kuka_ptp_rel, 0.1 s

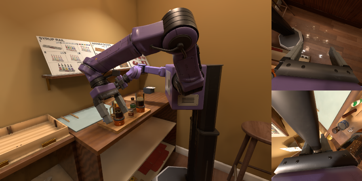R joints 99 29 87 121 -113 -93 32, 530 14 240, 83 20 -52, -54 2 -84, 29. L joints 159 47 14 104 -5 -132 46, 372 404 235, -51 22 -83, 40 92 0, 88. Torso joints 755. Base. Camera 241 820 428, 13 -96 -23, -99 -12 -4

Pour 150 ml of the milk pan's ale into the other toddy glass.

R: PTP_REL {A1 -0.33, A2 0.20, A3 0.21, A4 0.26, A5 -0.49, A6 -0.22, A7 0.08}
R: GRIP(0.1)
L: PTP_REL {A1 0.08, A2 -0.07, A3 -0.03, A4 -0.03, A5 0.13, A6 -0.08, A7 0.00}
